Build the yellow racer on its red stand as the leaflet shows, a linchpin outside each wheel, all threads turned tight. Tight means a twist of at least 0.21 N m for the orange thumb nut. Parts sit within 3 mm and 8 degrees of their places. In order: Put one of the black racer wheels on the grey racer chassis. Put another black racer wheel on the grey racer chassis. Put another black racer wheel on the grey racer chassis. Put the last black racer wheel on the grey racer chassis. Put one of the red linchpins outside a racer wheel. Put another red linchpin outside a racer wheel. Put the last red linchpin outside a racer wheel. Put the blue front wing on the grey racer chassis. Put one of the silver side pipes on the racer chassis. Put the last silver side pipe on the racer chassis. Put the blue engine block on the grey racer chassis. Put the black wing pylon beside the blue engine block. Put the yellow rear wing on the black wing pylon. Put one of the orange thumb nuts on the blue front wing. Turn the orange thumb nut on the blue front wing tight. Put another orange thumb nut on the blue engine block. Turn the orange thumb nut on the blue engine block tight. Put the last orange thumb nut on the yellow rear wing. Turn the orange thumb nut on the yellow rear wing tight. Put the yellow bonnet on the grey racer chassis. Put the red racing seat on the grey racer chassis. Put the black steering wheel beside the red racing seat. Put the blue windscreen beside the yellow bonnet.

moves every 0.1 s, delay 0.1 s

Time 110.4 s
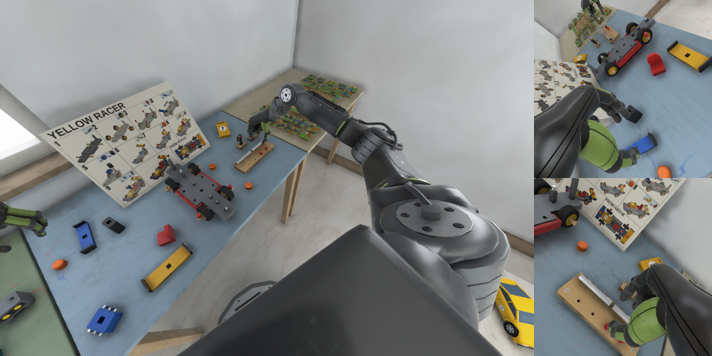C552 R494621394497600494408500539018t515524624i515569625m506543574r490540566l479539560e569578335 L363601286499600500426500433045t515483624i523423626m506423625r490460566l479461560e372557204

R506515509506499497500t500505499i500496499m500500499r500500499l500500499
R503510504503500498500t500503500i500498500m500501500r499500500
Rt500503499i500496499m500500499r500500499
Rt500499500i500501500m500500501r500501500
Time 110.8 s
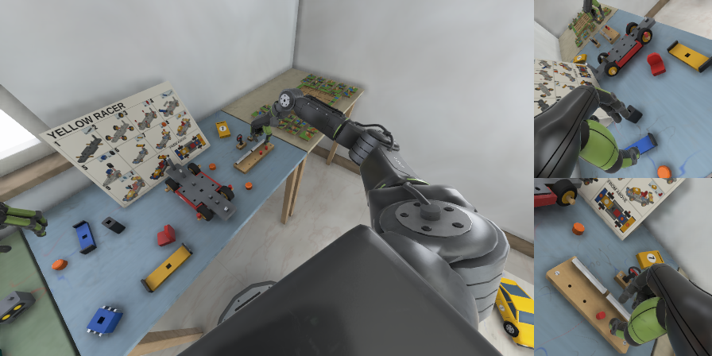C552 R495625397501600500408501539012t515528624i515565625m506544574r490540566l478539559e568579334 L363601286499600500426500433045t515483624i523423626m506423625r490460566l479461560e372557204

R501499499t500503499i500497499m500500499
R501501499t501506499i501495499m500500497r500500497l501500498
R500509498500500501500r500500497
R500518497501500501500t499497501i499504501m500500502r500500501l500500501
R500523497501500501500t499495501i499505501m500500502r500500502l500500502
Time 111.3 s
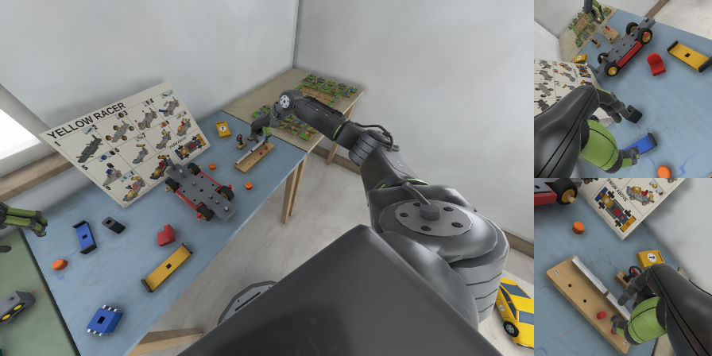C552 R495628397500600500408500539005t516533623i516561624m506543571r490540563l479539557e568581333 L363601286499600500426500433045t515483624i523423626m506423625r490460566l479461560e372557204

R500523498i499504501m500500502r500500502
R500519499m500500501
R500514499
R501508499
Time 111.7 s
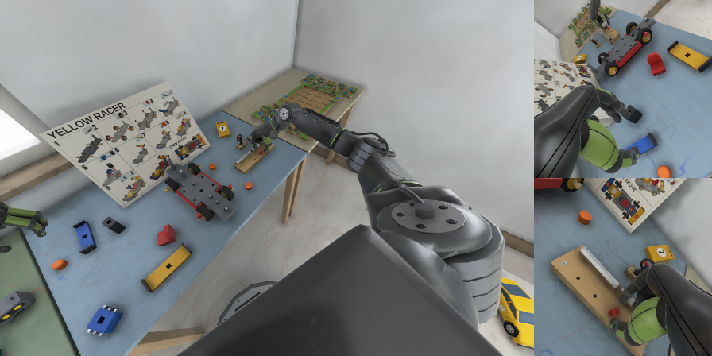C552 R495638396500600500408500539013t515527624i515567625m506543574r490540566l479539559e567585332 L363601286499600500426500433045t515483624i523423626m506423625r490460566l479461560e372557204

hold
hold
Rt500504500i500496500
hold
Rt500504500i500495500
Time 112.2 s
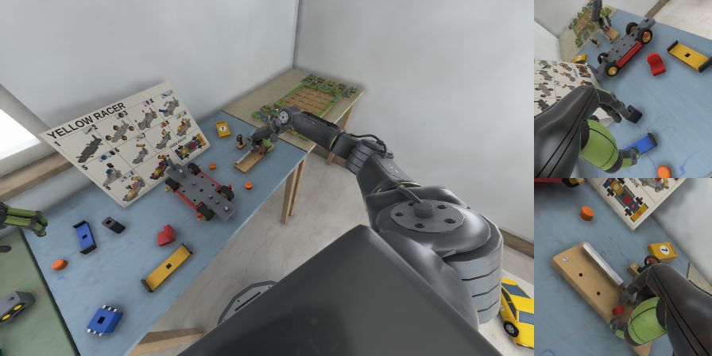C552 R495640396500600500408500539010t515529624i515565625m506543574r490540566l479539559e567585332 L363601286499600500426500433045t515483624i523423626m506423625r490460566l479461560e372557204

Rt500503500i500495500
Rt500503500i500495500
Rt500503500i501495500
Rt500503500
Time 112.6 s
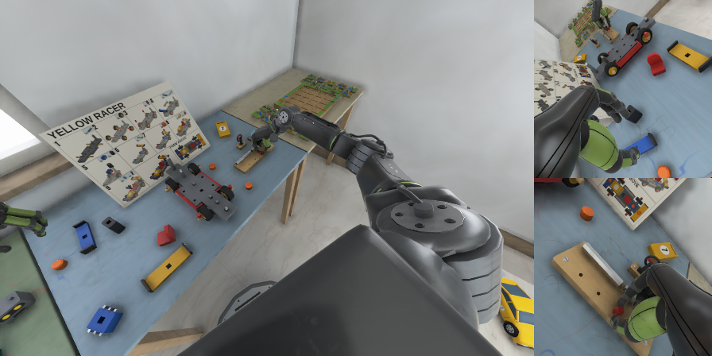C552 R495639396500600500408500539003t515533624i516559626m506543574r490540566l479539559e567585332 L363601286499600500426500433045t515483624i523423626m506423625r490460566l479461560e372557204

Rt500501500
Rt501504499i501494498m500500498r500500499l500500499
Rt501505498i501493497m500500497r500500497l501500497
Rt501507498i501492497m500500497
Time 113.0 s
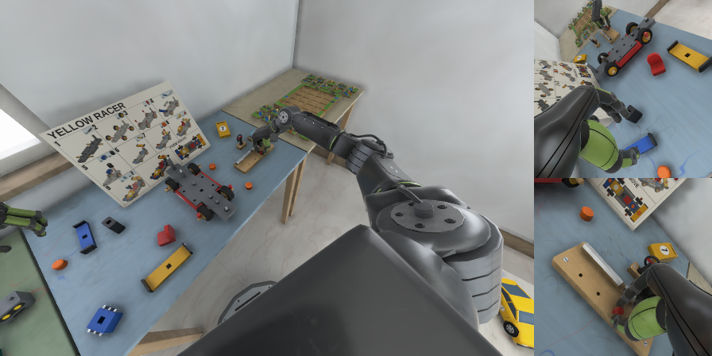C552 R495639396500600500408500539002t515534624i516558626m506543573r490540565l479539559e567585332 L363601286499600500426500433045t515483624i523423626m506423625r490460566l479461560e372557204

Rm500500497r500500497l501500497
Rm500500497r500500497
Rm500500497r500500497l500500498
Ri501492498m500500497l500501498
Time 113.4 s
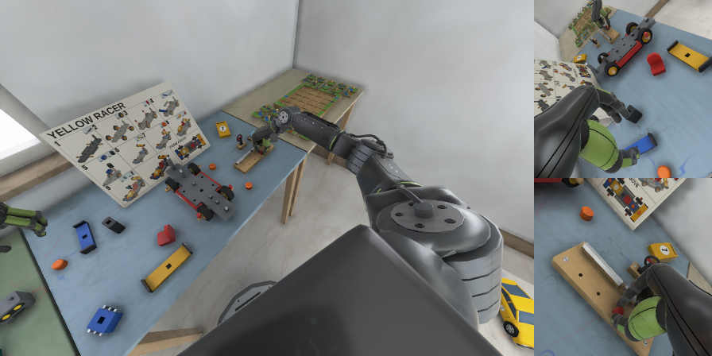C552 R495639396500600500408500539001t515534624i516558625m507544569r490540561l479539555e567585332 L363601286499600500426500433045t515483624i523423626m506423625r490460566l479461560e372557204

R501498499m500500497r500501498
R501493499m500500497l500501499
R501488500
R501484500t500507498m500501499r499501498l500501499
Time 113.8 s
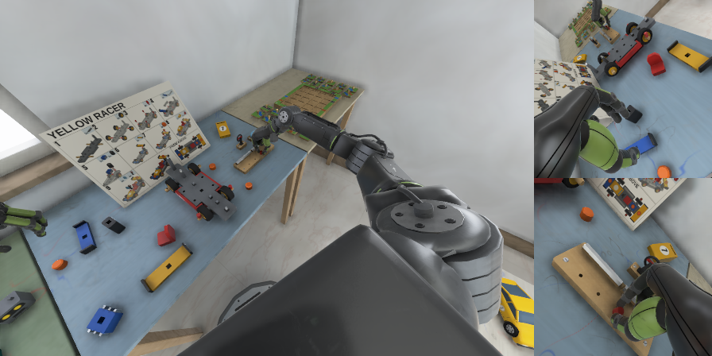C552 R495638396500600500408500539002t515534624i516557626m507544565r491541559l479540553e568584332 L363601286499600500426500433045t515483624i523423626m506423625r490460566l479461560e372557204

R499482498e503491503
R488478490500501500500
R474475481501502500500
R461478473501503499500
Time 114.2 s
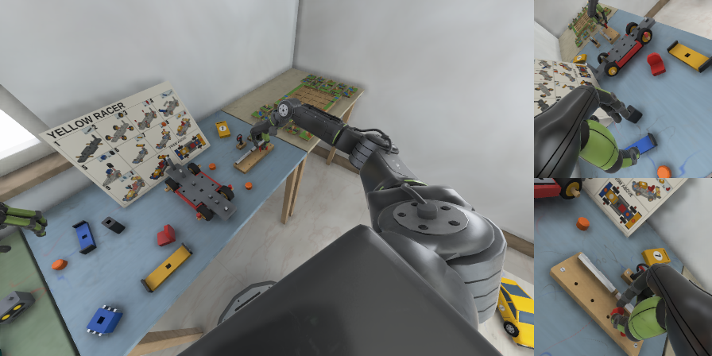C552 R491629394500600501408500540002t515534624i516557626m507545565r490542557l478541552e568581334 L363601286499600500426500433045t515483624i523423626m506423625r490460566l479461560e372557204

R453482468501504498500
R448486464502505498500
R447487463502505499500
R446487463502505499500
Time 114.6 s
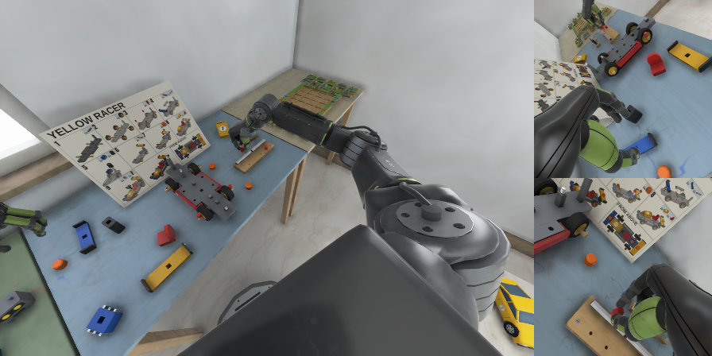C552 R470622380503600504411501546002t515534624i516557626m507545565r490542557l478541552e557582336 L363601286499600500426500433045t515483624i523423626m506423625r490460566l479461560e372557204

R446487464502505498500e454499504
R446488464502504498500e450497502
R447487464503504499500e447497498
R447488464503505499500e444495494
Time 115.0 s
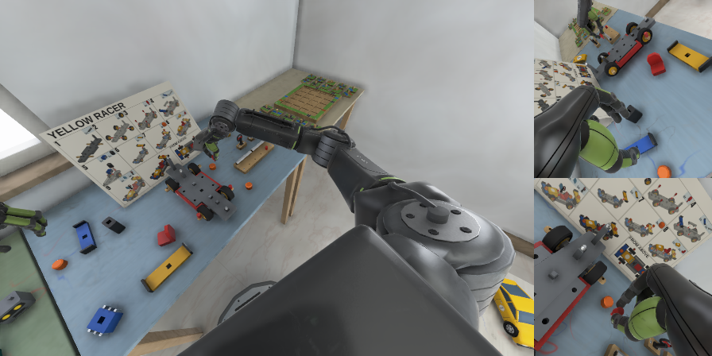C552 R446617365506600507415501552002t515534624i516557626m507545565r490542557l478541552e535581337 L363601286499600500426500433045t515483624i523423626m506423625r490460566l479461560e372557204

R448488465502505498500
R451491466502505498500
R453494469503504499500
R459502473502504499500
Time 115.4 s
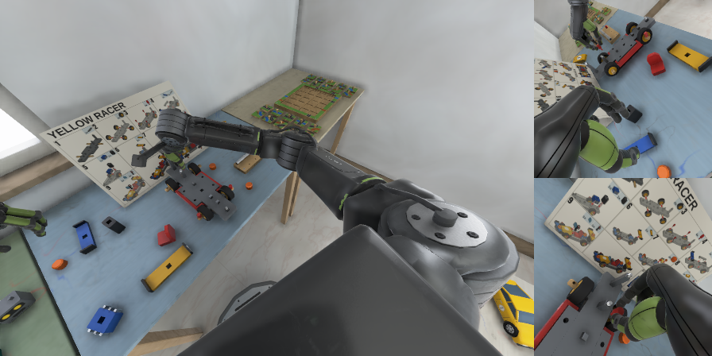C552 R423613350510599510419502559002t515534624i516557626m507545565r490542557l478541552e511578331 L363601286499600500426500433045t515483624i523423626m506423625r490460566l479461560e373557204

R467512478502503500500
R482522488
R496526496
R502517500500500500500
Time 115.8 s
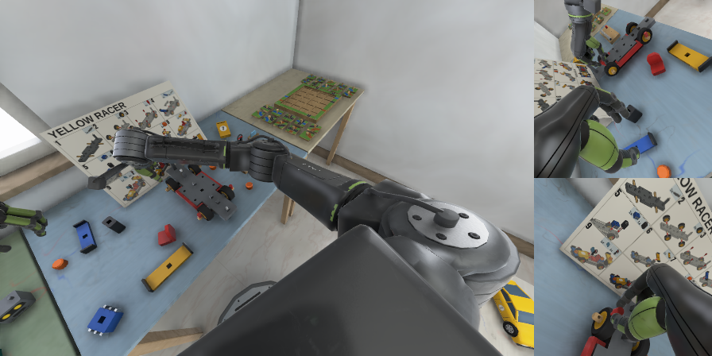C552 R411620342511599512421501562002t515534624i516557626m507545565r490542557l478541552e502581324 L363601287499600500426500432045t515483624i523423626m506423625r490460566l479461560e373557205

R502505500
hold
hold
R501500499497500500500
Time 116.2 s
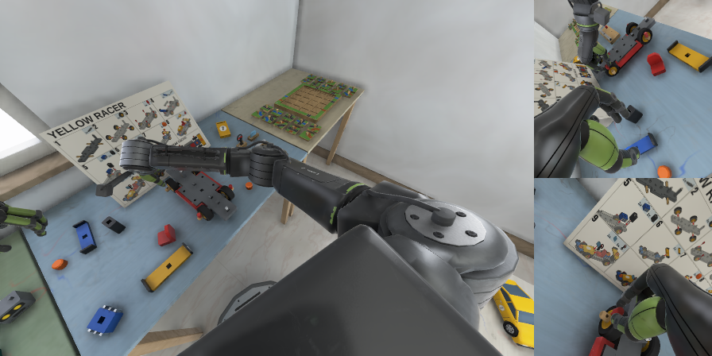C552 R411623342511599512421502562002t515534624i516557626m507545565r490542557l478541552e502581323 L363601287499600500426500433045t515483624i523423626m506423625r490460566l479461560e373556204

R502502500493501500500
R503504500494501500500
R502504500497500500500t502507498r500501500
hold
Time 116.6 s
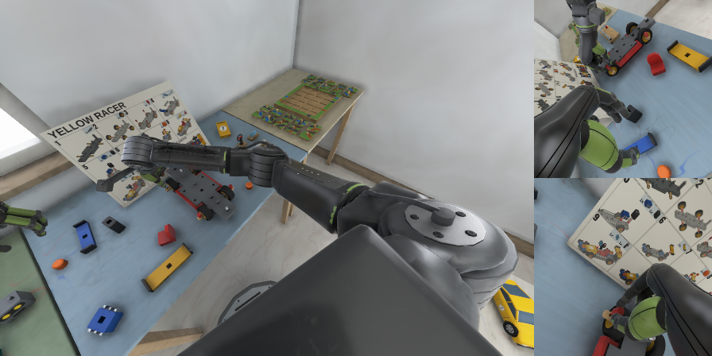C552 R411625342512599504422506562002t515534624i516557626m507545565r490542557l478541552e502582323 L363601287499600500426500433045t515483624i523423626m506423625r490460566l479461560e373557204

R501499500
R502499500
hold
hold
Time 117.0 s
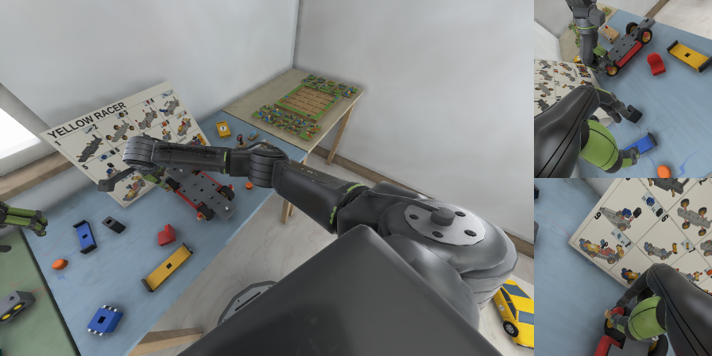C552 R411625342512599504422507562002t516534624i516557626m507545565r490542558l478541552e502582323 L363601287499600500426500433045t515483624i523423626m506423625r490460566l479461560e373557204

R502499500501500499500
R502499500502500499500e498495501
R502499500
hold
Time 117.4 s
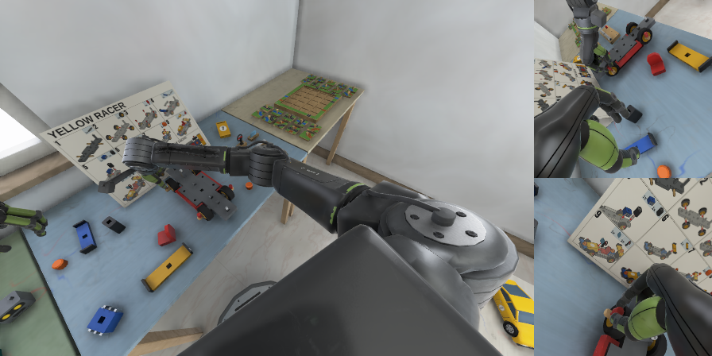C552 R411625342513599506422506562002t516534624i516557626m507545565r490542558l478541552e502581324 L363601287499600500426500433045t515483624i523423626m506423625r490460566l479461560e373557204

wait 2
R501500500
R500501501
R500501501501500500500
R501501501
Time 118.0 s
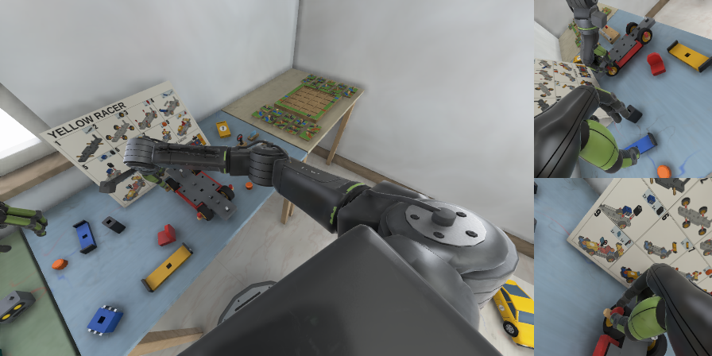C552 R411626343513599506422506562002t516534624i516557626m507545565r490542558l478541552e502581323 L363601287499600500426500433045t515483624i523423626m506423625r490460566l479461560e373556204

R502502500500500500500
R502502499
R501501499
Rt500507498
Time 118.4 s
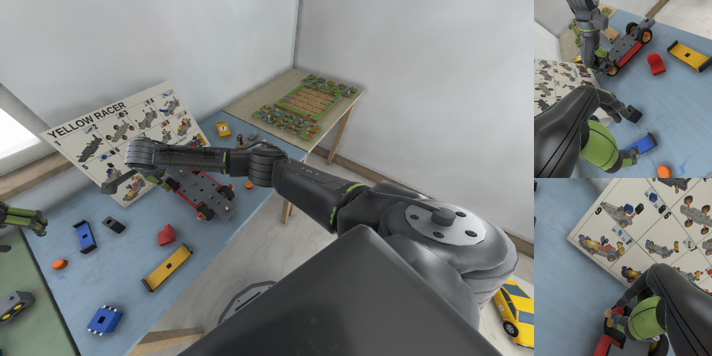C552 R411627343513599506422506562002t516534624i516557626m507545565r490542558l478541552e502581323 L363601287499600500426500433045t515483624i523423626m506423625r490460566l479461560e373556204

hold
R502499500
hold
R503500501497500502500
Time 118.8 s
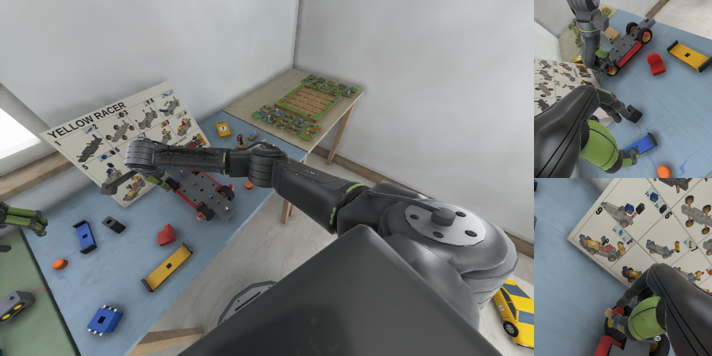C552 R411627343513599506422506562002t515534624i516557626m507545565r490542558l478541552e502581323 L363601287499600500426500433045t515483624i523423626m506423625r490460566l479461560e373557204

R503502502494500505500
R504503503493500506500
R503503502493500506500
R502502501
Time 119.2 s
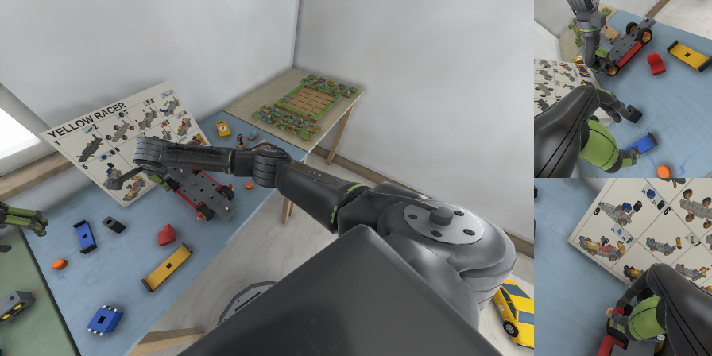C552 R412629343506600498421506562002t515534624i516557626m507545565r490542558l478541552e506584324 L363601287499600500426500433045t515483624i523423626m506423625r490460566l479461560e373556204

hold
hold
Rt500505499i501494499
R502498500t500502500i500498500
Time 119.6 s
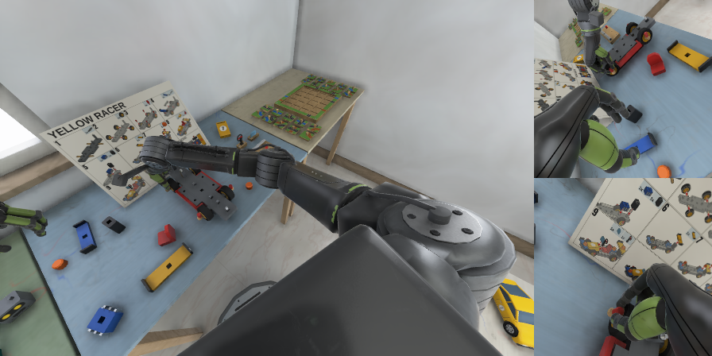C552 R412629343505600496421506561002t515534624i516558626m507545565r490542558l478541552e506585324 L363601287499600500426500433045t515483624i523423626m506423625r490460566l479461560e373557204

Rt500499500i500501500
Rt500497500i500503499
Rt500495499i499505499
Rt500496500i499504500
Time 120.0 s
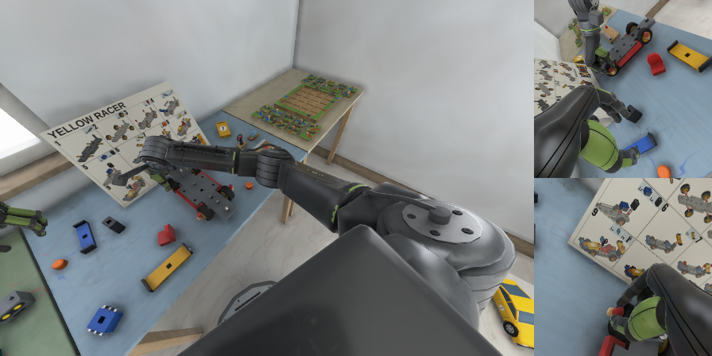C552 R412629343504600496421506561007t515531624i516560625m507545565r490542558l478541552e506585325 L363601287499600500426500433045t515483624i523423626m506423625r490460566l479461560e373557204

Rt500499500i499504500m500499503r500499502l500499502
Rm500499505r500498504l500498503
Rm500501504r500498504l501498503
Rm499501504r500498503l501498503
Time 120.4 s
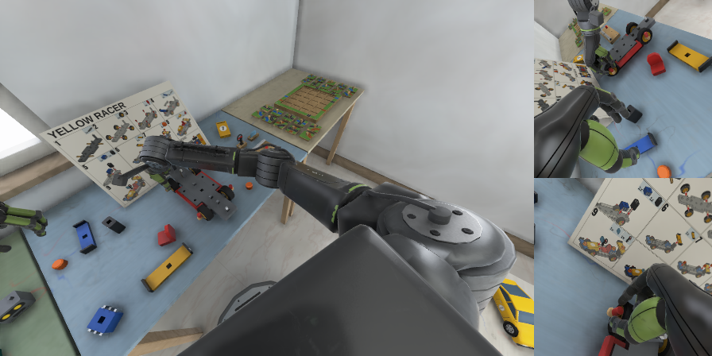C552 R412629343505600496421506561010t515530624i515564625m507544569r490540561l478539555e506585325 L363601287499600500426500433045t515483624i523423626m506423625r490460566l479461560e373557204

Rr500499503
Rr500500502l500500502
Rm500500502r500500502
R501497499l500500501
R501485499r500500502l500500501
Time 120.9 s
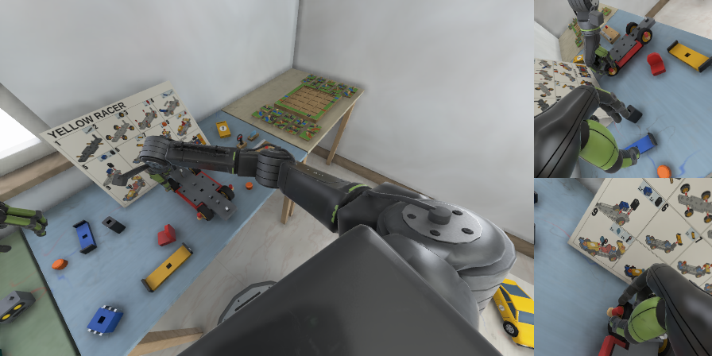C552 R412629343505600496421506561010t515530624i515565625m506544572r490539564l479538558e506585325 L363601287499600500426500433045t515483624i523423626m506423625r490460566l479461560e373557204

R503471501m500499501r500501501
R512465507r500501501l500501501
R524468514500498500500t500499500m500499501
R537479523500497501500
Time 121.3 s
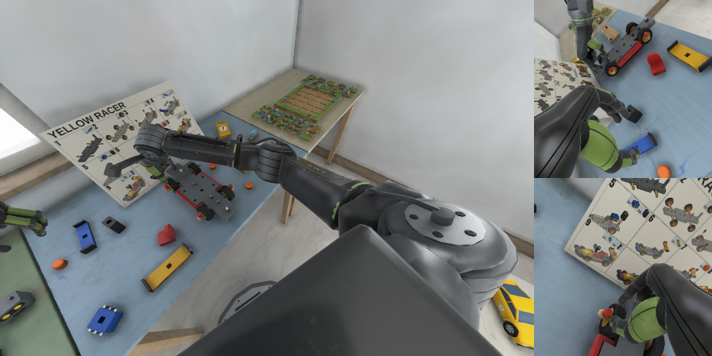C552 R415618346504600496421506561009t515530624i515565625m506544574r490540566l478539559e510580329 L363601287499600500426500433045t515483624i523423626m506423625r490460566l479461560e373557205

R548491531500496501500
R554499534500495500500e549501517
R555502535501495500500
R555503536501496501500
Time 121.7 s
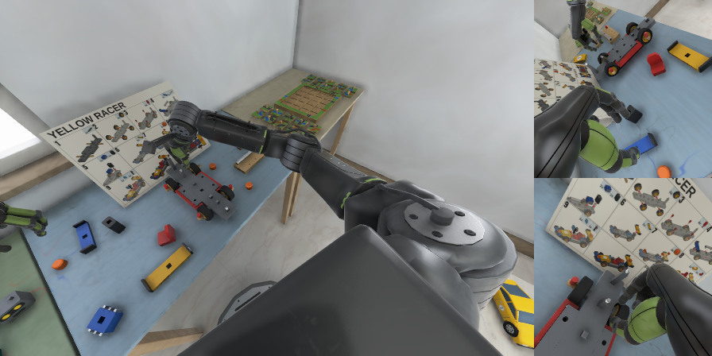C552 R436614359503600497417505556010t515529624i515565625m506543574r490540566l478539559e532581336 L363601287499600500426500433045t515483624i523423626m506423625r490460566l479461560e372557204

R555505536500496501500t500499500i500501500
R555504537500495501500
R555504537501495501500
R555504537501496501500
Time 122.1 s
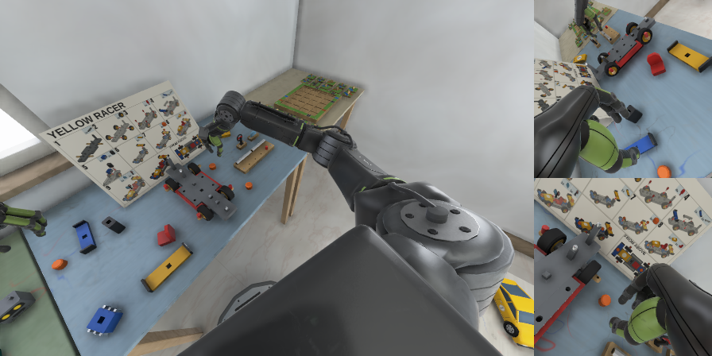C552 R460616376502600498413502550011t515528624i515565625m506543574r490540566l478539559e552581337 L363601286499600500426500433045t515483624i523423626m506423625r490460566l479461560e372557204

R555505537501496500500
R554504536501496500500
R552504535501496501500
R549505533501496501500e516493498
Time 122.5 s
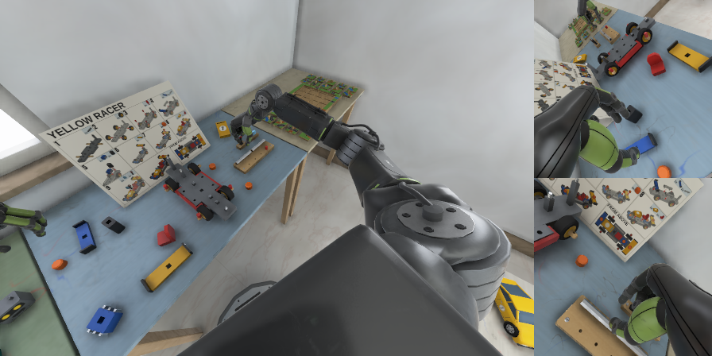C552 R484619392501600499410501544011t515528624i515565625m506543574r490540566l478539559e564579335 L363601286499600500426500433045t515483624i523423626m506423625r490460566l479461560e372557204

R544507529501497500500t500499500i500501500
R533512522501498500500
R521516514501498500500
R510510506
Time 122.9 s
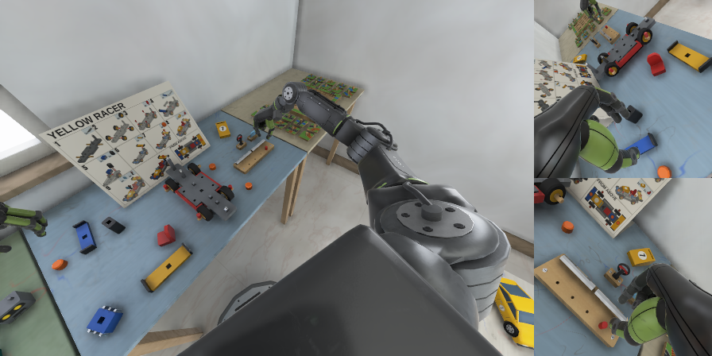C552 R500624403500600500408500540012t515527624i515566625m506543574r490540566l478539559e566579335 L363601286499600500426500433045t515483624i523423626m506423625r490460566l479461560e372557204

hold
hold
R500499499
R500501499
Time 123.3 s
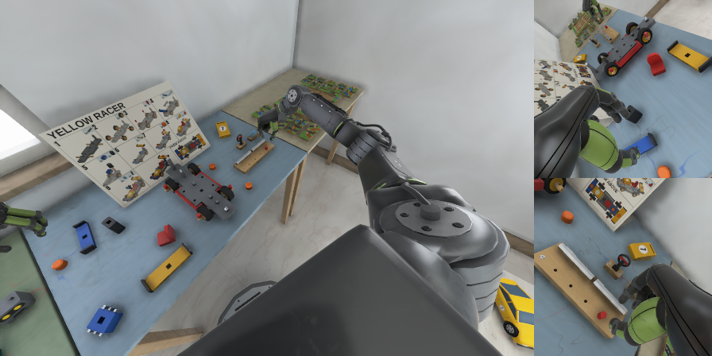C552 R502626404500600500408500539013t515527624i515566625m506543574r490540566l478539559e567579335 L363601286499600500426500433045t515483624i523423626m506423625r490460566l479461560e372557204

R499509499
R498518499499500499500
R498522499
R499522499
